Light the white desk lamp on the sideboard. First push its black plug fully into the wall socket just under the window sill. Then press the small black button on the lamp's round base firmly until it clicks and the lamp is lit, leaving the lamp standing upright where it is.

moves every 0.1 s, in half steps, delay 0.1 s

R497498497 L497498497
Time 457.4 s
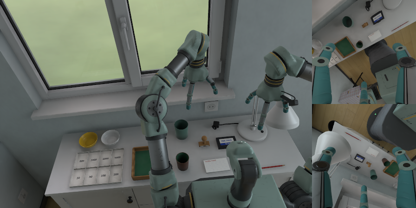C544 R585679413500600500400500495142t500418647i571541647m429541647e643647384 L521671438500600500600500505142t500582647i571459647m429459647e479640390

R497492497 L497492497
R498478499e497482503 L497478497e505484503
R500460498e497464503 L499460496e505466503
R499444496e499448502 L499444496e505450503
R499438496e499442502 L499440496e505446503
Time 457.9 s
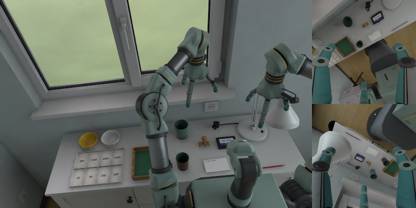C544 R585676413500600500400500495142t500418647i571541647m429541647e642645383 L521667438500600500600500505142t500582647i571459647m429459647e479638389

R497444497e499446504 L497446497e499448506
R498460499e499458506 L498460499e496460507
Re500478508
hold
hold
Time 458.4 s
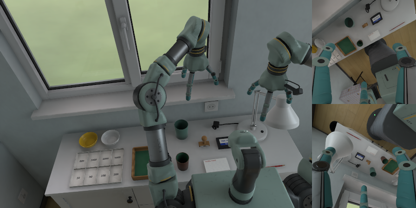C544 R585667413500600500400500495142t500418647i571541647m429541647e643635384 L521658438500600500600500505142t500582647i571459647m429459647e479628390

R499496496
hold
L499498494
R497498497t500503500i497499500m503498500 L497498495
R486500501504498501500t500512500i490494500m510494500 L490500494
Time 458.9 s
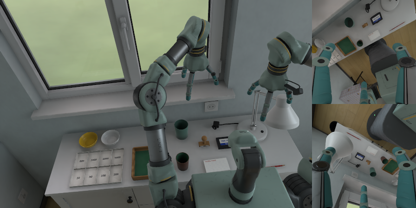C544 R585667413500600500400500495142t500418647i571541647m429541647e643635384 L521658438500600500600500505142t500582647i571459647m429459647e479628390

R471502507511496503500i490494500m510494500 L480502493
R444506516522490507500t500510499i491495499m509495499 L460506489
R416510527533486508500t500506499i491495499m509495499 L443510485
R387514536546482511500t500505500i490494500m510495500 L419514481
R366518543555478515500t500506500i490494500m511494500 L401518475
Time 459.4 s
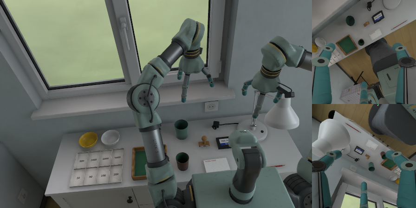C544 R576669417496599512401498489113t500434646i555532646m445532646e640635387 L515660437500600500600500505142t500582647i571459647m429459647e473628389

R353520546560476518500t500507500i489494500m511494500 L386520472
R349522549562474520500t500508500i490494500m510494500 L379522470
R350524551562474518500t500508500i490494500m510494500 L375524471
R350526553560470518500t500508500i490494500m510494500 L375524471
R353530557557466515500t500509500i491495500m509495500 L375524471
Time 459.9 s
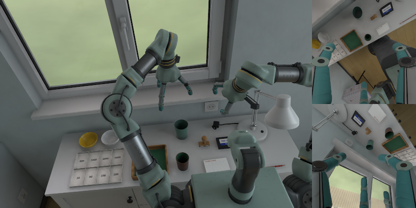C544 R546673428481584550404495471081t500445646i540523647m461523647e628637397 L492664432500600500600500505142t500582647i571459647m429459647e452631382

R356536560552460510500t500509500i496498500m504497500 L377524470
R361544565548454503500t500512500i497498500m503498500 L377524470
R367550570544448495500t500502500i496498499m504498499 L377524470
R370554573541442492500t500513498i480489494m519489494e431566564 L377522470
R373556577538440489500t500505500i499500500m500500501 L379522470
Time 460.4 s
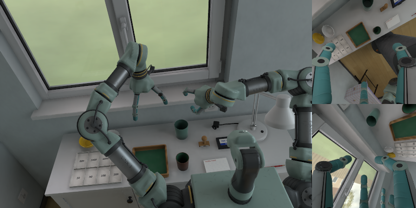C544 R516681442459563566418506443060t500458646i531518646m469518646e611643410 L466670426500600500600500505142t500582647i571459647m429459647e434637371

R375558578538440487500t500514497i488493496m511493496 L379522470
R375558580538440487500t500499501i509505502m491505502 L379524470
R376560582538440487500i508504502 L379524470e448540457
R374558582538440487500e424592543 L379524470e451542460
R374558582540440486500e415588533 L382522471e455546468
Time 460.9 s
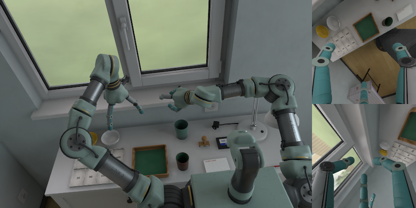C544 R488693458437552558450530419053t500464646i529517646m470517646e597659421 L440675421501600500600499505142t500582647i571459647m429459647e421643360

R376556582540440486500 L388520472e464538470
R389552575536446487500 L403518474
R403544567533452490500 L420514476
R426532553525464494500 L440508482e485518489
R450522539519474495500 L458504488
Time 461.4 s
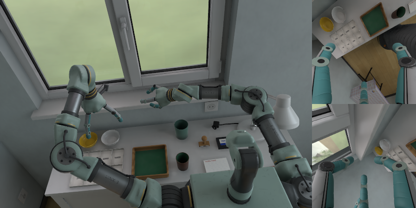C544 R463704472422547541487553416057t500464647i532518646m468518646e579675426 L419680416501600500600499505142t500582647i571459647m429459647e414651353

R473512523512484497500 L477502491
hold
hold
hold
hold
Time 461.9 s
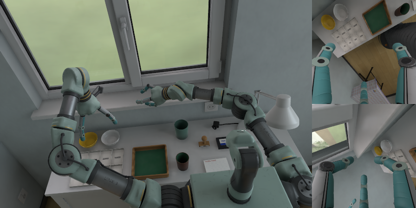C544 R458706476419546537496558419057t500464647i532518646m468518646e571682425 L414681415500600500600500505142t500582647i571459647m429459647e412652351

hold
R501498498
hold
L503494497
hold
hold
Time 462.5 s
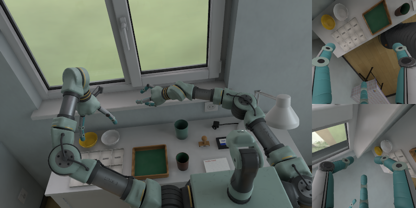C544 R458706476419546537496558419057t500464647i532518646m468518646e570682425 L414681415500600500600500505142t500582647i571459647m429459647e412652351

hold
R497500488499496506500
R487502479497492513500 L503496497
R475508467494484526500
R466512461493480537500
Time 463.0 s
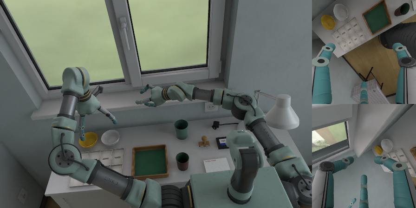C544 R457707475417544535496558418057t500464647i532518646m468518646e570684426 L414680415500600500600500505142t500582647i571459647m429459647e412652351

R464514462491480554500
R470514468491484564500
R486506483493496574500
R503496497498508575500
R522482505501520572500e501632477
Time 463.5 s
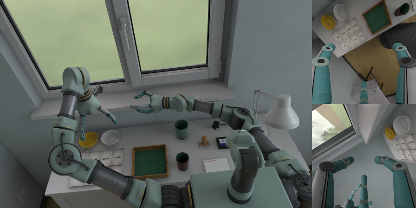C544 R449709469403513522487550414057t500464647i532518646m468518646e571708427 L415680415500600500600500505142t500582647i571459647m429459647e412652351

R532472506503526563500e506580484 L503496495
R544464502505532554500
R551464500505536546500
R560470500503540538500
R565484503498544527500
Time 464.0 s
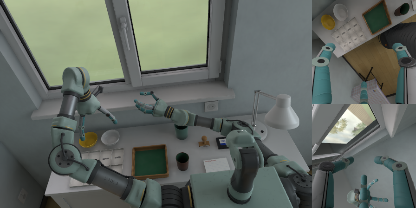C544 R455703471412471538453538421057t500464647i532518646m468518646e573725424 L415680415500600500600500505142t500582647i571459647m429459647e412652351

R568504502493546514500
R574526498488550503500
R581548493483552490500
R584566483480554478500
R591580478475552467500
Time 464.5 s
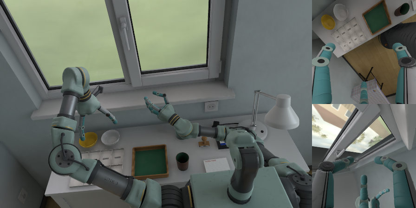C544 R469705472433465565426530439057t500463647i532518646m468518646e578735422 L415680415500600500600500505142t500582647i571459647m429459647e412652351

R596588472473548457500e526552479
R601592475469544450500e524544482
R603594485467540442500
R606592503464538439500
R608590521460534438500
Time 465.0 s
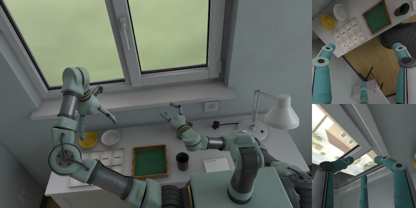C544 R489724469453497588420544459057t500463647i532518646m468518646e584745418 L415680415500600500600500505142t500582647i571459647m429459647e412652351

R609586535456530437500
R613584542452528438500
R618580545446524441500e509496504
R622580544443520444500
R627576539438512449500
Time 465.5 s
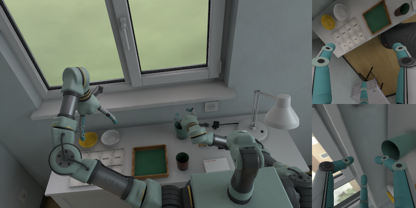C544 R512743476481540589435564458057t500463647i532518646m468518646e587749417 L415680415500600500600500505142t500582647i571459647m429459647e412652351

R630572534433506455500
R630566528434496465500
R627558520434488475500
R617548517441482486500
R601534510449478494500
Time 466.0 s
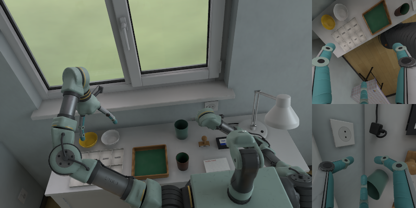C544 R539760483502578563454556431057t500463647i532518646m468518646e594746419 L415680415500600500600500505142t500582647i571459647m429459647e412652351

R580524507461478499500
R556514503472480503500
R535506502484486504500
R518500500
hold
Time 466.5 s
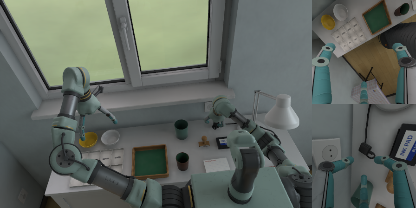C544 R554766484496592539466535413057t500463647i532518646m468518646e605743420 L415680415500600500600500505142t500582647i571459647m429459647e412652351

hold
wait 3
R505496495
hold
hold
hold
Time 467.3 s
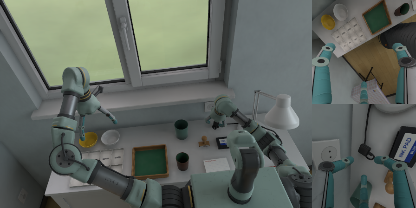C544 R555766484495592538467535412057t500463647i532518646m468518646e606743420 L415680415500600500600500505142t500582647i571459647m429459647e412652351

hold
R506502501496498501500
R510508506493496504500
R518518514488494509500
R524528521482490513500
R529538526477488516500
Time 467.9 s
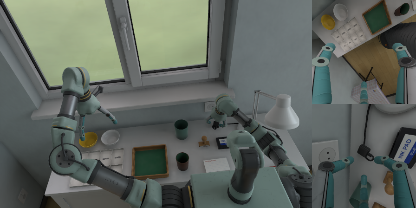C544 R556768485493593535468531411057t500463647i532518646m468518646e606743420 L415680415500600500600500505142t500582647i571459647m429459647e412652351

R529544528475488516500
R523542525479490513500
R515540521482492511500
R505536513487496505500
R502530508490498502500
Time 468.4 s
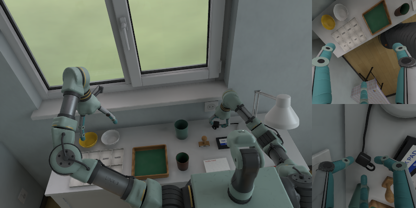C544 R560777490482597519473513405057t500463647i532518646m468518646e606741421 L415680415500600500600500505142t500582647i571459647m429459647e412652351

R499522502
R499514502496500501500
hold
hold
R501498498
